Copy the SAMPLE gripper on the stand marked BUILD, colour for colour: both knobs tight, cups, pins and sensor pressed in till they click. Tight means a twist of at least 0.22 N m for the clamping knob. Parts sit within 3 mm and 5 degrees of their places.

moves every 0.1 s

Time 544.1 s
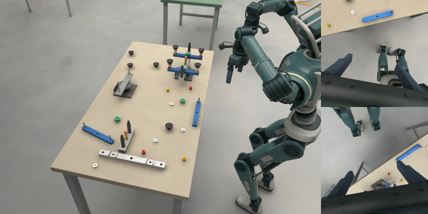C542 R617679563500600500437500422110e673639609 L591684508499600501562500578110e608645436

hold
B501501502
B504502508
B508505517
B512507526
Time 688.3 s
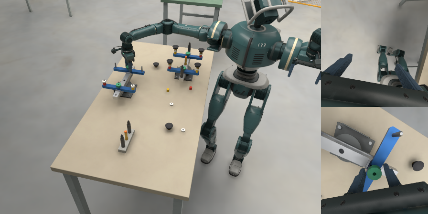C542 R452741609499600500456499590046e514688651 L671684503499600499413500548110e740643531

R500500500500500500460
R500500500500500500460
R500500500500500500460
R500500500500500500465
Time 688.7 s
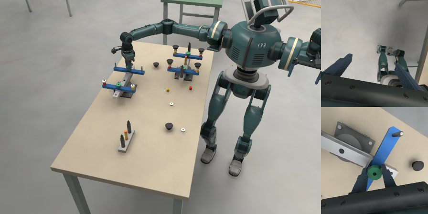C542 R452741609499600500456500590033e514688651 L671684503499600499413500548110e740643531

hold
hold
R500500501500511500500
R500500501500532500500
R500500500500548500500
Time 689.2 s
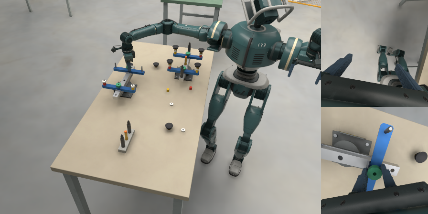C542 R452741609499600500485499599033e514688651 L671684503499600499412500548110e740643531

R500500500499553500500
R500500500499553500500
R500500500499553500500
R500500500499554501500
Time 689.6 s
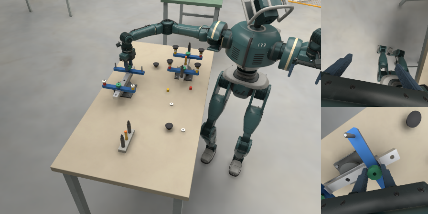C542 R452741609500600501559500581033e514689650 L671684503499600499413500548110e740643531

R500500500499554501500
R500500499499554501500
R500500499499553501500
R500500499499553501500
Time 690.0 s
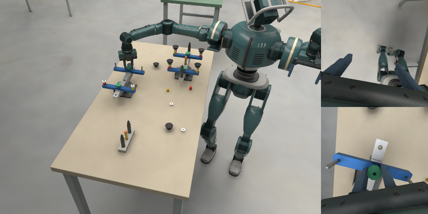C542 R452741609500600501599500516033e514689650 L671684503499600499413500548110e740643531

R499500499499553501500
R499500499499554502500
R499500499499554502500
R499500499499553502500
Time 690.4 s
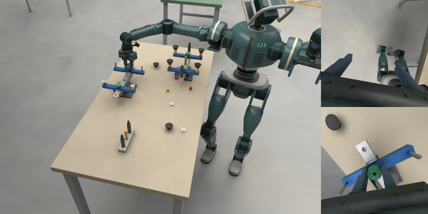C542 R452741609500600500581500442033e514689651 L671684503499600499413500548110e740643531

R499500499500553501500
R499500499500554501500
R498500500500554501500
R498500500500553501500
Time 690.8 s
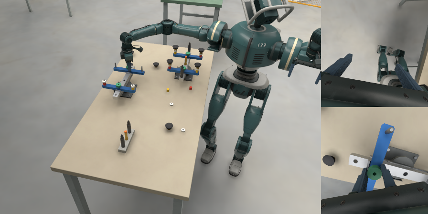C542 R452741609500600501526500403033e514689650 L671684503499600499413500548110e740643531

R498500500500553502500
R498500500500554502500
R498500500499554501500
R498500500499554501500
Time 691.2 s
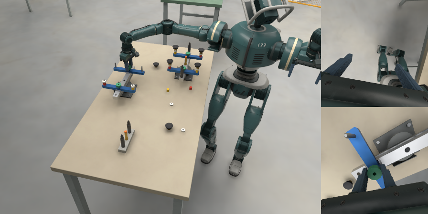C542 R452741609500600500450500413033e514689650 L671684503499600499412500548110e740643531

R498499500500554501500
R498499501500554501500
R499499501499553502500
R499499501500553502500
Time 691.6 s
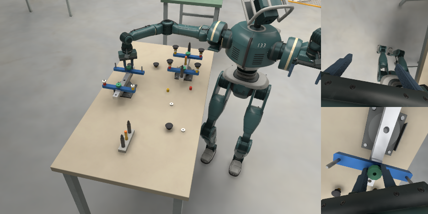C542 R452741609500600500402500483033e514689650 L671684503499600499412500548110e740643531

R499499501500554501500
R499499501500554501500
R499499501500554502500
R499499501500542502500
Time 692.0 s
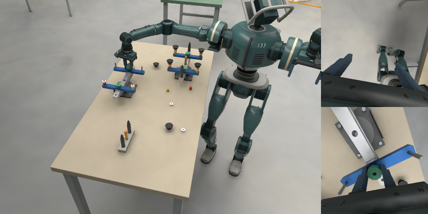C542 R452741609500600500417500556033e514689650 L671684503499600499413500548110e740643531

R500499501500521501500
hold
hold
R500499501500500501513
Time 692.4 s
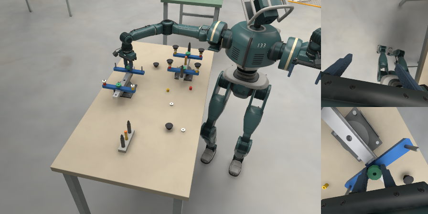C542 R452741609500600500424500564033e514689651 L671684503499600499413500548110e740643531

hold
hold
R500501499
R500501499500496500500
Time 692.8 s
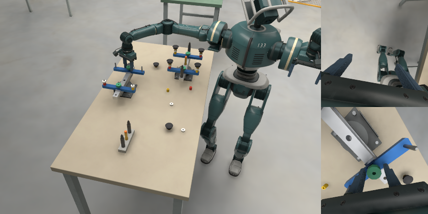C542 R452741609499600500423499564046e514689651 L671684503499600499413500548110e740643531

R500500500501478500500
R500500500501459500500
R500500500501449499500
R500500499500447499500
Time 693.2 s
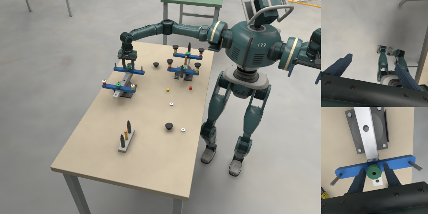C542 R452741609499600501401499511046e514689651 L671684503499600499413500548110e740643531

R500500500500446499500
R500500500501446500500
R500500500501446500500
R500500500500447500500
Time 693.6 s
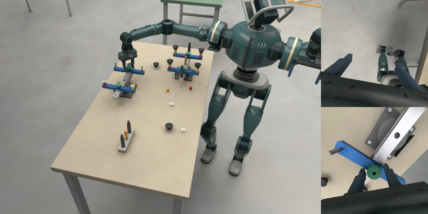C542 R452741609499600501422500437046e514689651 L671684503499600499413500548110e740643531

R500500500500447499500
R500500500501446500500
R500500500501446500500
R500500500501447500500
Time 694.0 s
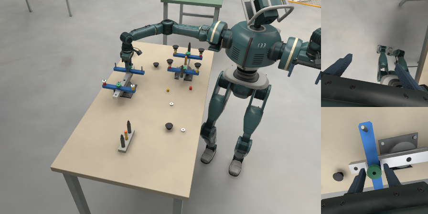C542 R452741609499600500489500401046e514689651 L671684503499600499413500548110e740643531

R500500500501447499500
R500500500501446499500
R500500500501446499500
R500500500500447500500
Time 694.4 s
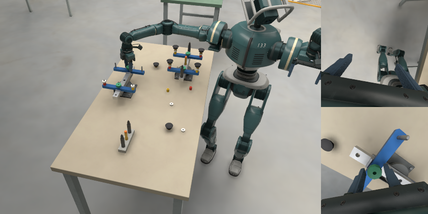C542 R452741609499600501563501422046e514689651 L671684503499600499413500548110e740643531

R500500500500447500500
R500500500501446500500
R500500500501446500500
R500500500501447499500
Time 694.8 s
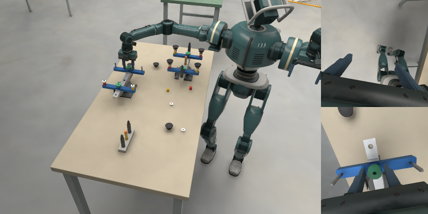C542 R452741609499600500599501489046e514689651 L671684503499600499413500548110e740643531

R500500500501447499500
R500500500500446500500
R500500500500446500500
R500500500501447500500
